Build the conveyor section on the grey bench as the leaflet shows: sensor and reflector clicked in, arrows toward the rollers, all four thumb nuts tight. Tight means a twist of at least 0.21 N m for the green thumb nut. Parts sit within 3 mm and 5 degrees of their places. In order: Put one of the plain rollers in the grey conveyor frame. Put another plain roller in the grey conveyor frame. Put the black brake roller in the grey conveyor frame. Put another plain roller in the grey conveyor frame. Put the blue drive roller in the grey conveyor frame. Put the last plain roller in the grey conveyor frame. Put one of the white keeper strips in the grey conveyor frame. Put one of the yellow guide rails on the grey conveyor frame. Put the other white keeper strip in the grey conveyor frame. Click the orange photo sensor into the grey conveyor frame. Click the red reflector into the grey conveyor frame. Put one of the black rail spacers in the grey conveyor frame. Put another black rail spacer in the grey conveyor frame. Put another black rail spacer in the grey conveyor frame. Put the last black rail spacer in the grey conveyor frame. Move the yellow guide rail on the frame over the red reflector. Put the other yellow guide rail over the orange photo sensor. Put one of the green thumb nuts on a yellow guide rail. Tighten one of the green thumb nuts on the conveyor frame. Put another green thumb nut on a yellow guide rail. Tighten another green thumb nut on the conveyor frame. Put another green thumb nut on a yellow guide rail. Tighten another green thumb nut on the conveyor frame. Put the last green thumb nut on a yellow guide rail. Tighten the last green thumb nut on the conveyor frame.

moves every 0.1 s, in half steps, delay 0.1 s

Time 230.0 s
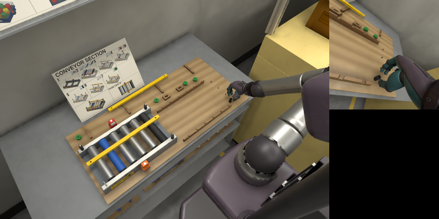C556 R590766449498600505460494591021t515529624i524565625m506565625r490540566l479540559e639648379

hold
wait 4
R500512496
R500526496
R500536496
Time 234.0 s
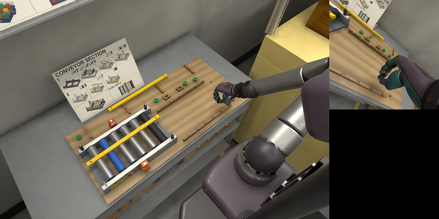C556 R565748429496600505437493578006t515537624i524558625m506558624r490542556l478542551e632630375

R383474405500478500500
R381478404499480502500
R382480402499480502500
R382482402499480502500e420488549
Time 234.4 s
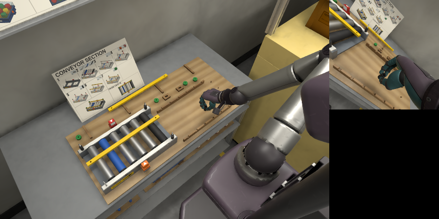C556 R546744414496600505428493569006t515537624i524558625m506558624r489542556l478542551e624626380

R382482402500482500500e408492552
R382484402500482500500e398496555
R382486402500484500500e386500556
R382488402500484500500e375504553
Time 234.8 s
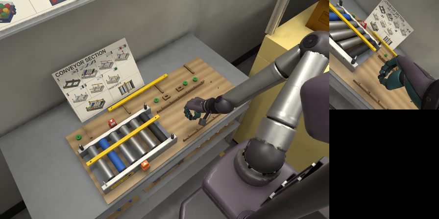C556 R527741399495600504421493561006t515537624i524558625m506558624r489542556l478542551e610624388

R382490402500484500500e365506546
R382490402500484500500e357508538
R382490402500486500500e353510527
R382490402500486500500e351512518
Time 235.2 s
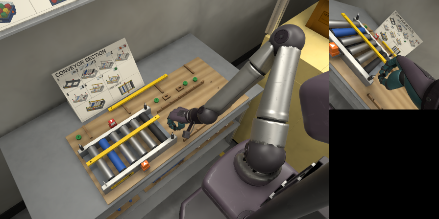C556 R508739384495600504416493554006t515537624i524558625m506558624r490542556l478542551e589625396

R382490402500486500500e353514505
R382490402500486500500e355514495
R382490402499484502500e360516484
R382490402499484502500e366516476
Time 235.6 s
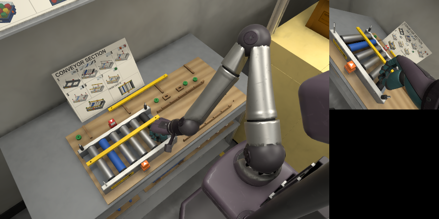C556 R488738369495600503412494548006t515537624i524558625m506558624r489542556l478542551e565627397

R382490402500482500500e374518469
R382490402500482500500e379520462
R385492401500480500500e388524457
R384492403499480502500e394524454
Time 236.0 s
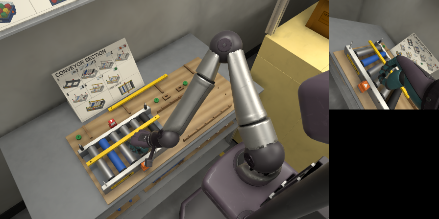C556 R469737354495600503408494539006t515537624i524558625m506558624r489542556l478542551e544629393

R384494403499476502500t500511496i498493497r500501500e400526450
R386494404499474502500e407528449
R391498411500470500500e417530451
R403500418500468500500e430530457
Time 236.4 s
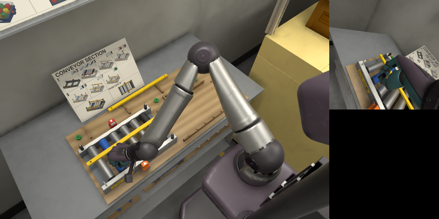C556 R450736338494600502404494527006t514536623i523557625m506558624r490543556l478542551e528633385

R427504438499474502500
R451506458499482502500
R475506478
R489504491
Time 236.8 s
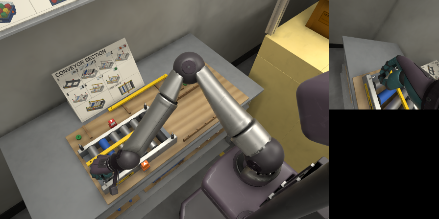C556 R436737327494600501401494513006t514536623i523557625m506558624r490543556l478542551e518637379

R497506497499498502500
R503508499
R504508500
hold
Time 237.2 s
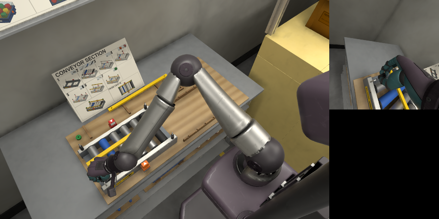C556 R435738326494600501401494511006t514536623i523557625m506558624r490543556l478542551e517639379

hold
hold
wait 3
R506498501
hold
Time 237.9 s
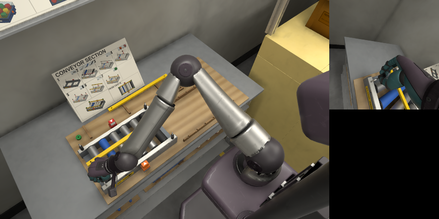C556 R435739326494600500401494511006t514536623i523557625m506558624r490543556l478542551e516639379

hold
hold
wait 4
R503508499502500501500
R503516497501500503500
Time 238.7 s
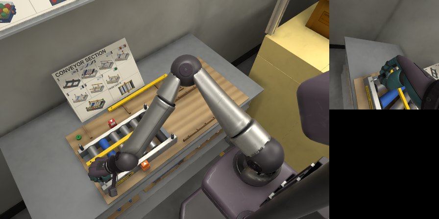C556 R435739326494600500401494511006t514536623i523557625m506558624r490543556l478542551e517639379

R503522497
R503520497t502511497
R504518500
R504514500
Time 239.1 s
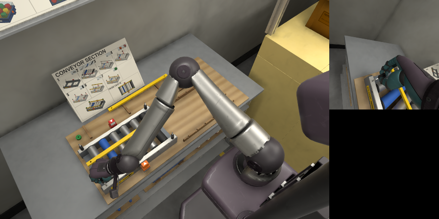C556 R435742326493600501401493511007t514536624i523557625m506558624r490543556l478542551e515641379

R503510499
hold
hold
hold
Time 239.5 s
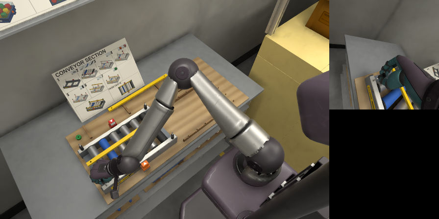C556 R435744326493600501401493511007t514536624i523557625m506558624r490543556l478542551e515643379

hold
R504512500
R504526500
R503538499e487538505
R503542499e487542505
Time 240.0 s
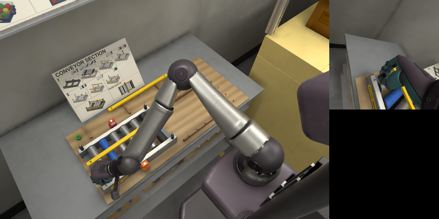C556 R435747326493600501401493511007t514536624i523557625m506558624r490543556l478542551e514644379

R503544499e487542505
R504542500e487538500
R504534500502500501500e490532502
R503524499t501509497i499495498m500496498
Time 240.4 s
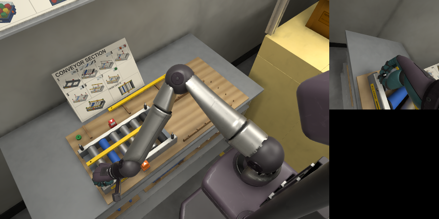C556 R435754326493600501401493511007t514536624i523557625m506558624r490543556l478542551e512651380

R503514499t500503499i500498499m500499499
Rt500499500i500501500m500501500
Rt500497500i500503500m500503500
Rt500495500i500505500m500505500
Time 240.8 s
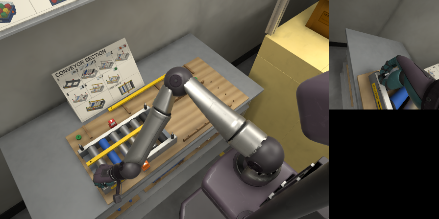C556 R435756326492600502401492511009t514535624i524559625m506560625r490543556l478542551e511654380

Rm500504500
Rt500497500m500502500r500499502l500499501
Rt501498500i500502500r500497503l501498503
Rm500501501r500498506l501498506
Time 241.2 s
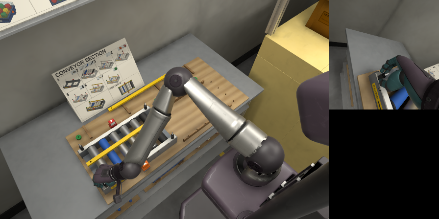C556 R435756326492600502401492511018t514531624i524563625m506564624r490542557l478541552e511654380

Ri500501501r500499505
Rr500499504
Rm501500500r500499503l500500502
Rr500500502l500500502
Rr500500502
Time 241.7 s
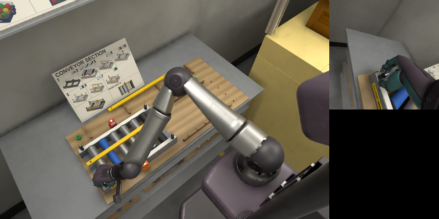C556 R435756326492600502401492511020t515530624i524564626m506565625r490539564l478539558e511654380

Rr500501502
R504496502l501500501
R504476500
R504450502500504500500
R506418507500514500500
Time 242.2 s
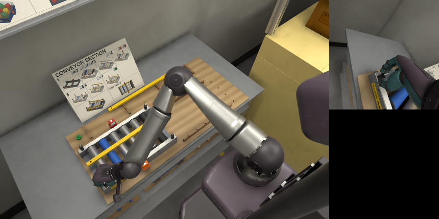C556 R435755326493600502401492511020t515530624i524564626m507565625r490540566l479539560e511653380

R509396519500526500500t500499501i500501500m500501500e527422490
R514394542500538500500e537422497
R522408567501544498500t500499500e545432507
R530436597499546497500
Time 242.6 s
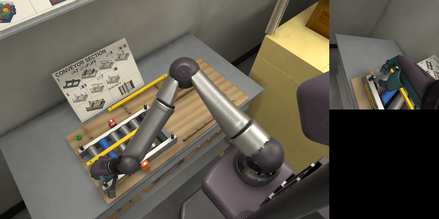C556 R436740330493600503404492525022t515529625i524565626m507565625r490540566l479540560e515642379

R536464618498546499500
R540492633498544499500
R541512640500540500500e552496541
R543526641501538498500e548508544
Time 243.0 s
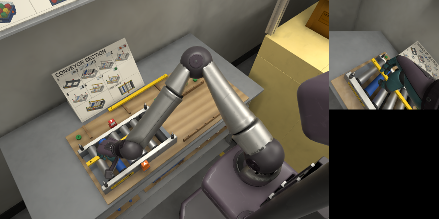C556 R442734348494600503413493549022t515528624i524565626m507566625r490540566l479540560e524635383

R541536640500538500500t500499500i500501500
R539548632500540500500
R536556618500540500500
R529560590500536500500
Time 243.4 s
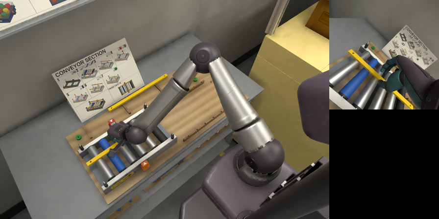C556 R448741370495600504425494566023t515528624i524566626m507566625r490540566l479540560e531636390

R521558560500530500500
R514550533e490542513
R507536514500510500500
R504522506
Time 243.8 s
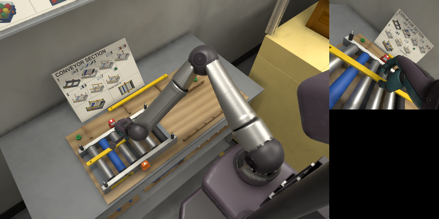C556 R450750380496600504436494577023t515527624i524566626m507566625r490540566l479540560e531642393

R504510502
hold
hold
hold
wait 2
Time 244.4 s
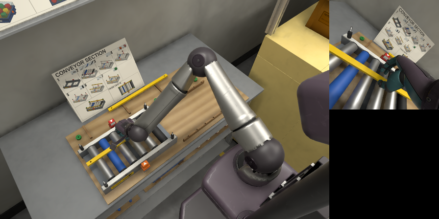C556 R451752381496600504437494577023t515527624i524566626m507566625r490540566l479540560e531645394

hold
R503510499
R501520498
R502530496
R503530497
R503522499
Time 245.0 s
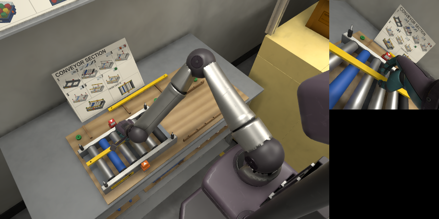C556 R450755380496600504437494577023t515527624i524566626m507566625r490540566l479540560e529647394

hold
hold
Rt500505500i500494500m500495500
hold
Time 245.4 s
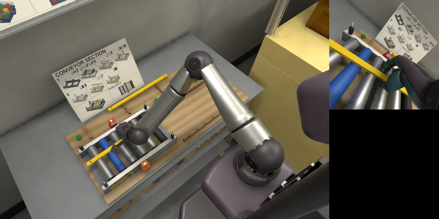C556 R450757380496600504437494577023t515527624i524566626m507566625r490540566l479540560e528649394

Ri500493500m500495500
Rt500499500i500498500
Rt501508498i499495498m499496498r500500499l500500499
Rt502517494i498492496m499493496r500500497l500500497
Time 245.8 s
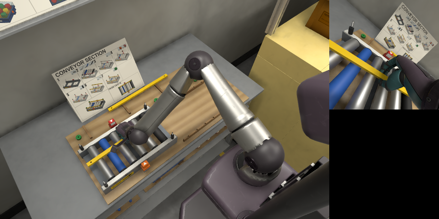C556 R450757380496600504437494577016t515530625i524561626m507561626r490540566l479540560e528649394

Rt503524491i498489495m499491495
R504498500t503522492i498490496r500500497
Ri498489496m500491496r500500497l501500498
Rl501501498
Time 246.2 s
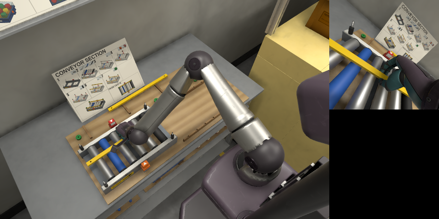C556 R450758380496600504437494577013t515533624i523560625m506560625r490540563l479540557e528649394

Rr500500497l501501498
Rt502521492r500500497l500500498
hold
R503494499r500501497l500500498
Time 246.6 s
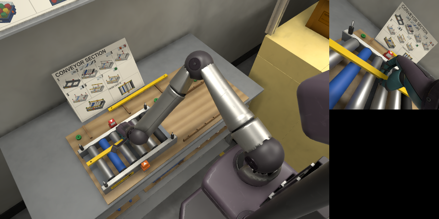C556 R451758380496600504437494577013t515533624i523560625m507560625r490540560l479540554e529649394

R503480499
R501464503
R492446514r500501499l500501499e518468499
R480434530e519464498
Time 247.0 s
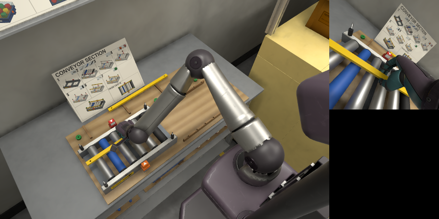C556 R450755381496600504437494577013t515533624i523560625m507560625r490541557l479540552e529647394

R461426552500502500500e517468497
R445426572r499501499l500501499e512476497
R440438578
R445454572
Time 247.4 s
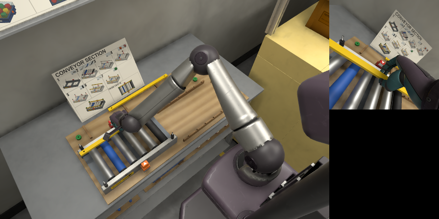C556 R444744389496600504437494578013t515533624i523560625m507560625r490542556l478542551e532642393

R461480552
R477502531502500501500
R491512516
hold
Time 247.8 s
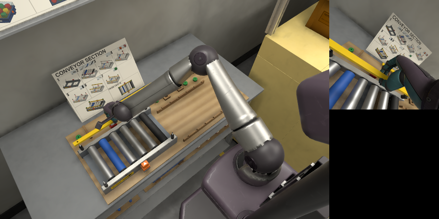C556 R437741397497600504437494578013t515533624i523560625m507560625r490542556l478542551e531642393

hold
hold
hold
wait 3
R503504497500500496500
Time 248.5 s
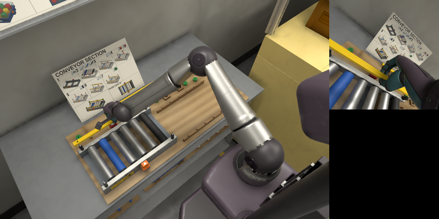C556 R437742398496600505438494578013t515533624i523560625m507560625r490542556l478542551e531644393

R504512495499500493500
R504516495t501521493i499489497
R502514496500500496500
R500510500
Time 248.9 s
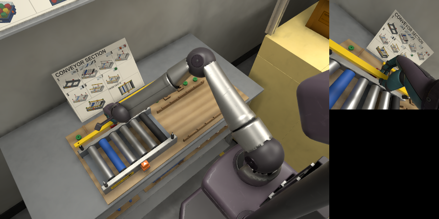C556 R437744397499600505437496578013t515533624i524560625m507560625r490542556l478542551e529645393

R498508504
R499506506
R498504508
R500502504
